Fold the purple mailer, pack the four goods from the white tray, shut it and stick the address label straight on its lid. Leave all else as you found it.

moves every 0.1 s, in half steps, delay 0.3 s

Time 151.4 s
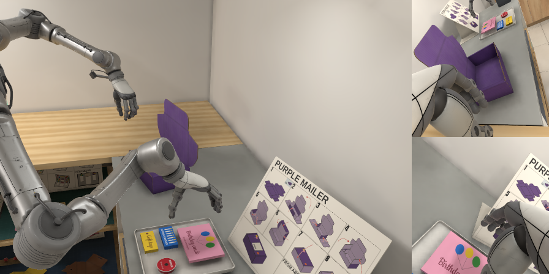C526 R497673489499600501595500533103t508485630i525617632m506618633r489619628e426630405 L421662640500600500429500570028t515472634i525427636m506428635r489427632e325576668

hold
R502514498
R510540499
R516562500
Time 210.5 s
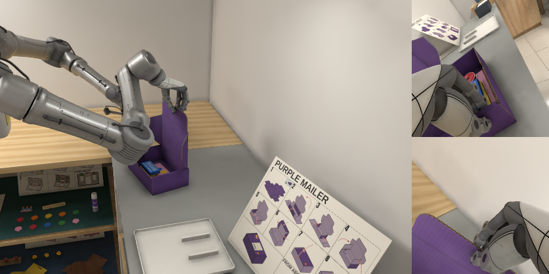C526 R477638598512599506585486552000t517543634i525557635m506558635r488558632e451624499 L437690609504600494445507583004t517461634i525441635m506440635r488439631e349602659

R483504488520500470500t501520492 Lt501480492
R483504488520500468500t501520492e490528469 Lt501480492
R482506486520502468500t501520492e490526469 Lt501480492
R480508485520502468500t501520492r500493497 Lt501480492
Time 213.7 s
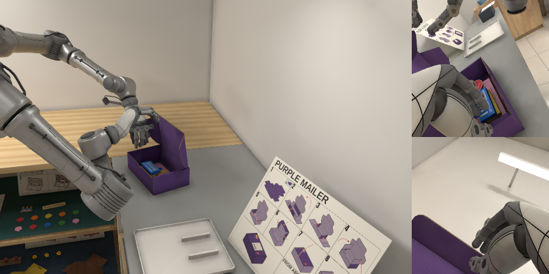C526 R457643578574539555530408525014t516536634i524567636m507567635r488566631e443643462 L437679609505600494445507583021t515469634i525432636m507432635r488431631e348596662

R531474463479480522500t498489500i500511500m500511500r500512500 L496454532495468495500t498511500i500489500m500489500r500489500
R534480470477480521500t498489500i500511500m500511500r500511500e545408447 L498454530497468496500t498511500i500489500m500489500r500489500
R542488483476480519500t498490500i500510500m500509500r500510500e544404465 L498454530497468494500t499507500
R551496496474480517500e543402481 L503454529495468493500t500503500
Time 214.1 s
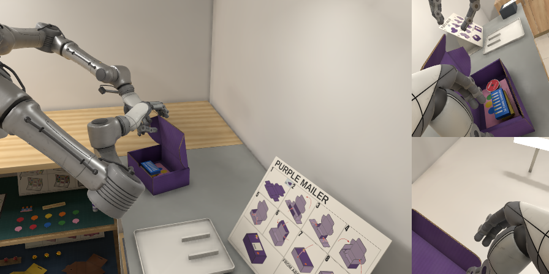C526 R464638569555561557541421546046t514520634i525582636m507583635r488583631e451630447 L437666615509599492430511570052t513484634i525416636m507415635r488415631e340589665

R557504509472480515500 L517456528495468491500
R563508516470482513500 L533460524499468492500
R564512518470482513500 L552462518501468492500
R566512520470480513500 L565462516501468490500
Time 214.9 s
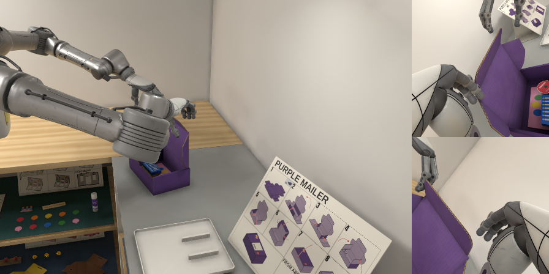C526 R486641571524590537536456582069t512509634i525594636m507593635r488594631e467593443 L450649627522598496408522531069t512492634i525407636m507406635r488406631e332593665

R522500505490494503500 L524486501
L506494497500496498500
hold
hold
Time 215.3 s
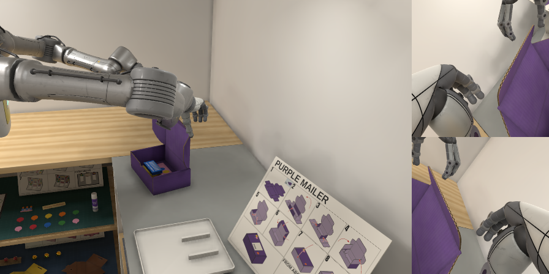C526 R495643573514596524530472591069t512509634i525594636m507593635r488594631e472573454 L462643629527596501405527516069t512492634i525407636m507406635r488406631e339600662

hold
hold
R498500500 L498500500
R496500500 L498500500
hold
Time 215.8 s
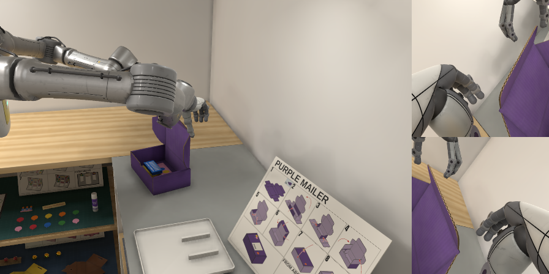C526 R496643573514596524530473592069t512509634i525594636m507593635r488594631e472571455 L462643629528596501405527516069t512492634i525407636m507406635r488406631e340602662

hold
hold
R500524504500502500500 L509524495500502500500
R501552508500504500500 L521550492500504500500
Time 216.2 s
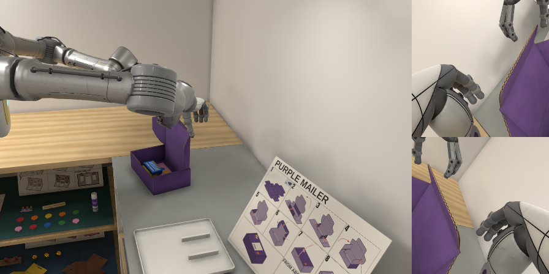C526 R495643574514596524530473592069t512509634i525594636m507593635r488594631e472572455 L462644629528596501405527516069t512492634i525407636m507406635r488406631e340602662

R499570512500504500500 L528568487500506500500
R490568513500506500500 L524566483
R467544510 L504544464502504498500
R442518509 L482520446
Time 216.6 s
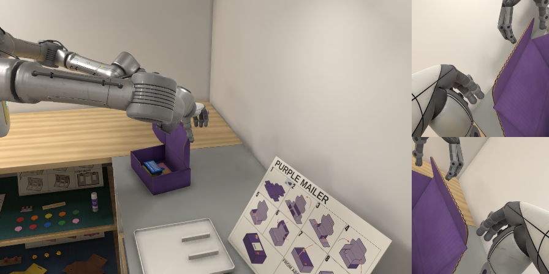C526 R495648575514596523531473591069t512509634i525594636m507594635r488594631e472577457 L464649629528596501405527517069t512492634i525407636m507406635r488406631e342605660

R430506510502500496500e497528510 L472506434502500496500
R433510508505500493500 L471510436503500494500e494544483
R442520497507500489500 L470518448505500489500
R451526486510500483500 L464524463508500483500t500497500
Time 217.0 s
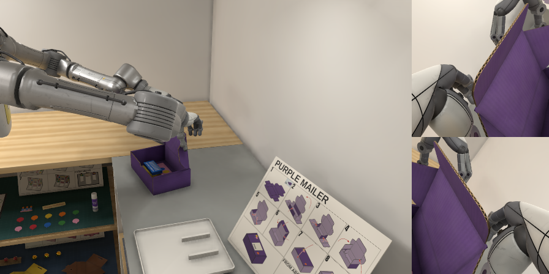C526 R490659577515596523533473590069t512508634i525594636m507594635r488594631e471588459 L466659622528596500406527520069t512492634i525407636m507406635r488406631e344613656

R454530484510500481500 L462528465510498481500t501496500
R456530485509502479500t501504500 L464530467515498480500t501495500
R461530485509504479500t501505500 L469532470515496480500t501495500
R467532488509504477500 L475532475515496480500
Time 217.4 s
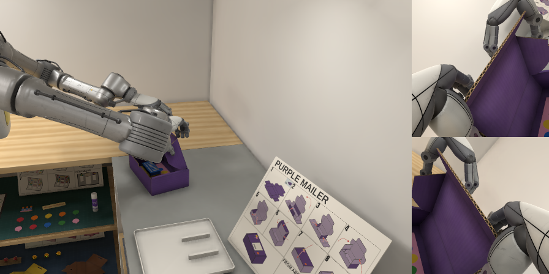C526 R478663576524593530529464589072t511505634i525594636m507594635r488594631e468599455 L458662612538593504409536522072t511495634i525407636m507406635r488406631e337624653

R473534491509502477500t501505500 L478534479514496482500t501496500
R477534493509502479500e464562494 L480536481514496482500
R481532494508504481500e466556496 L484534486512496481500
R483528494508504483500e468546496 L487532488512496483500
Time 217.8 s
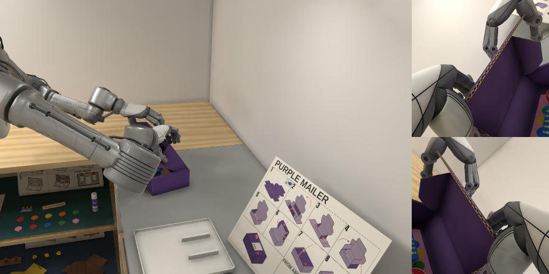C526 R471668573537585537523453585070t511507633i525594636m507594635r488594631e461615448 L452668608551585511416547526070t512492634i525407636m507406635r488406631e326638644

R492506487503504488500t500503501i500498500 L496528500510496485500
R503478478 L503524508509496489500
R499444476i500496500 L507526509507496493500t500498501
R485416478i500499500e528446481 L503524506i501503500
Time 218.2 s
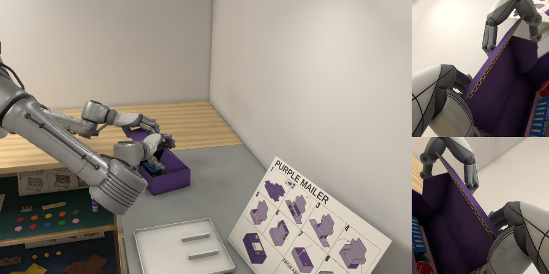C526 R468673571547577543517444581070t512508633i524596635m507594635r488594631e454626445 L449674606562577517422556529069t512491633i524405635m507406635r488406631e316650631

R472400481500502500500t500498500e532440488 L500520502
R467398486500506502500i500501500e530446500 L498520500t500499500
R469430506501518510500e520480531 Li500504500
R470468529502528516500 Lt500503500
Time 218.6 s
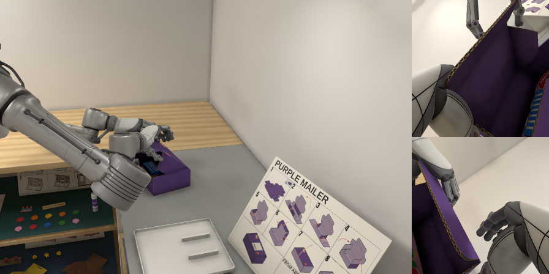C526 R468663567548577542517445581066t512511634i525593635m507594635r488594631e456620441 L450678608565573520425558530069t512491634i525405635m507406635r488406631e314656622

R473492541502532520500t500499500 Lt499505500i500506500
R473500543502534520500 Lt499506500i500506500
R473502541502536520500 Lt499507500i500507500
R473504541502536518500e478546596 Lt499508500
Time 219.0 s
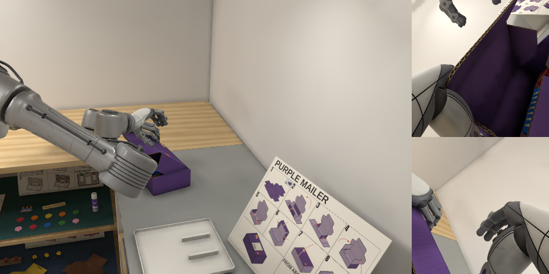C526 R460649568547580537533446577068t512509634i525593635m507594635r488594631e460616446 L450679608565573521424558531065t513487634i525403635m507406635r488406631e314657621

R475502541502534518500e474540596 Lt499509500i500507501
R475500541504534519500e469538591 Lt498510500i500507501
R478502536502530516500 Li500508501
R483500526503522512500 L500516502t498511500
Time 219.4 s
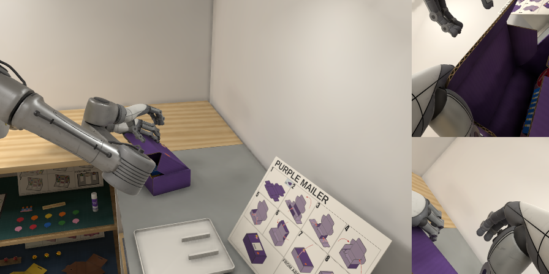C526 R455649576543586527558451565069t512509634i525593635m507594635r488594631e457626464 L450679608564573521424558531066t512487634i525404635m507406635r488406631e314657622

R490500515501512506500 Lt498512500
hold
Lt498514499i500507500
R502500498500500500500 Lt498514499i500507500
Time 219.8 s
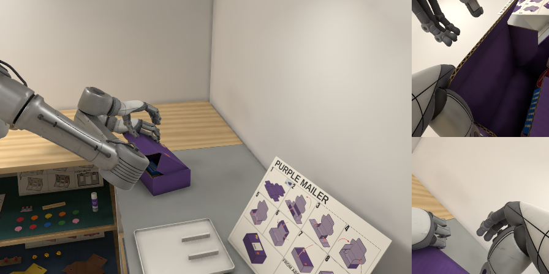C526 R450650583537591521574458552069t512509634i525594635m507594635r488594631e451632480 L450678608565573521424558531065t512487634i525406636m507406635r488406631e314657622

R500504498i500499500m500498500r500498500 Lt497516499i500506500m500499500r501498500
R499522492t501504500i500495500m500495500r500494500 L502516500t497519498i500503500m500497500r501497500
R497542488500498500500t501507500i500492500m500492500r500491500 L504516500t497520498r500497500
R495556487502498496500t502510500i500490500m500490500r500490500e491518473 Lt497520498i500502500
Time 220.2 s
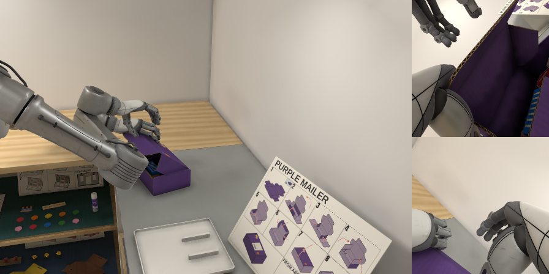C526 R450650583537591520575458552069t512509634i525593635m507593635r488594631e450633482 L450678608565573521424558531066t512488634i525406636m507406635r488406631e314657622

R497558490505498493500t501509500i500495500m500495500r500495500e489518475 Lt497520498i500501500
R504558498505500491500t500503500i500495500m500496500r500496500e486518480 Lt497521497i499500500
R515562506505500493500t500498500i500499500m500499500e488516486 Lt497523497i500501500
R527554513502500500500t500504499i500496499m500497499 Li500499500
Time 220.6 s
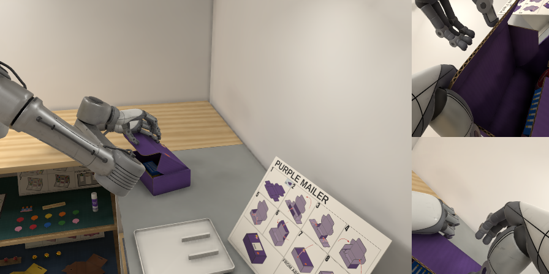C526 R449658581539590522573456552051t513517634i525584636m507584635r488584631e448636478 L450678608565573521424558531068t512490634i525407636m507404635r488403631e315656622

R532544516497500508500t501513498i500493499m500496499 Lt497522496i501497500
R529532514492500513500t502523496i499489498m500494499 L500518502
R519530510492500515500t501518497i499492499r500495500 Lt497521496i500498500
R500536502495500511500t499497501i500505501m500503501r501500500e498502502 Lt497519497
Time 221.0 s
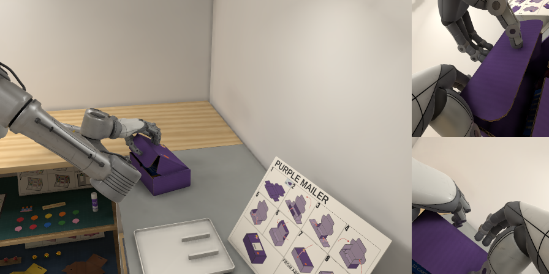C526 R453669582540589523572454551047t513517634i525580635m507581635r488582631e446639475 L451678608565573521424558531070t512491634i525406636m507404635r488403631e315656622

R485546492497500508500t499494501r500501500 Lt498516497
R472534485497502510500t499494501i501507501m500505501 Lt498513497
R464514480496504516500
R464510482494504517500t500501500i501501500
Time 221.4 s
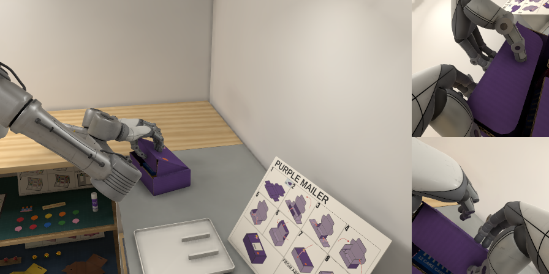C526 R454676583533592519576462553042t514521634i524579635m507580635r489580631e446639476 L451678608564573521424557531072t512492633i525404636m507404635r488403631e315656622

R470518484492502517500t500502500m500496500
R479526489490502515500i500498500m500495499e496504503
R489530493490502515500i500497500m500494499
R495534495493500511500m500494499
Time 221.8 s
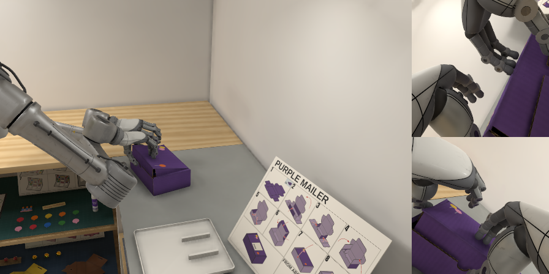C526 R448680580525595516580470552051t513518634i525584636m507586636r488582631e443642474 L451679608564574521424557531071t512491631i525404636m507404635r488403631e315656622

R498532498495500507500m500495500
R500520498498500504500m500496500
R498518498m500496500
hold
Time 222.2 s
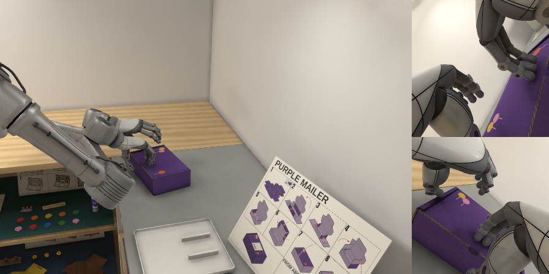C526 R445686578516598510583481553046t513520634i525581635m507582635r488582631e442643475 L451679608564574521424557531071t512491631i525404636m507404635r488403631e315656622

Ri499499500
R498516498t500502500i500498500m500497501r500498500 L500510502t498510501i500501500m500502500r500502500
R501504494t501506500i500495500m500495501r500495500 L500488504t499502503i500504500m500505500r500505500
R501490492i500496500m500496501 L499464508t500497503i500508500m500509500r500509500
R503470490t501505500i500495500m500495500r500495500e517484496 L501446512495500505500t501492501i500510500m500510500r500510500
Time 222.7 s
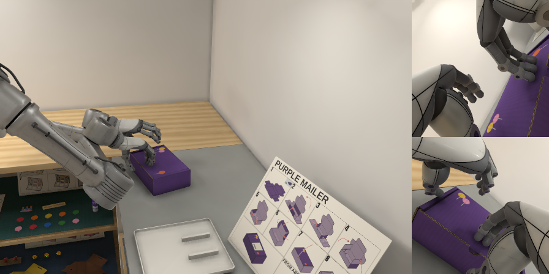C526 R445686578517598511583480553045t513520634i525581635m506582635r488582631e441644475 L450679608564573521424557531072t512491631i525404636m507404635r488403631e315657622

R506452487t501503500i500496500m500494500 L499442512492500515500i500511500m500511500r500511500
R506440487t500504499i500498500m500499500 L500452514489500525500t501492500i500510500m500505500r500505500
R504440486t501511498i499495499m500497499 L502466518486500533500t501491500i500505500m500505500r500505500e554394603
R503446488t500501500i499500500m500499500 L504474519486502535500t500499500i500501500m500501500r500504500e558388591
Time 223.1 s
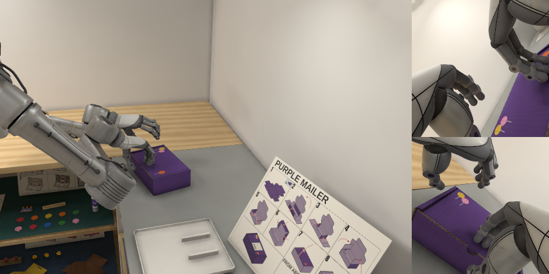C526 R445684578515598509583482553036t514525634i525577635m507578636r488576631e443643474 L451673610563575520423557530062t512489634i525411636m507412635r488412631e315652628

R505454491t500505499i500497499m500497499 L502476518488502533500t500493499i500505499m500505499
R503462490t499495501i500501501m500499501 L502478516490500529500t500499500i500502500m500502500
R501468492 L501482510491500523500t500499500i500501500m500500501
R501480494i500501501 L500488504t500493499i500503499m500502500
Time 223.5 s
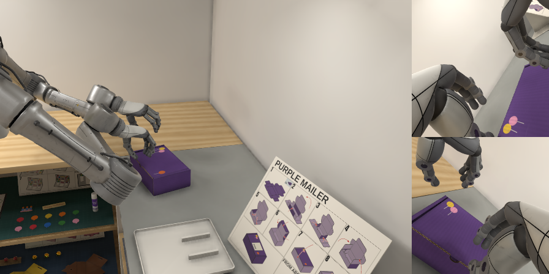C526 R447672575515598509583483553024t516533633i524573635m507575635r488575631e446639473 L451666613546588513413542525045t513481634i525420636m507419635r489419631e325632648

L498494500500500504500t500499500i500499500m500501500
L498498498t500497500i500501500
R498500498 Lt500502501i500498501m500499500
Li500499500
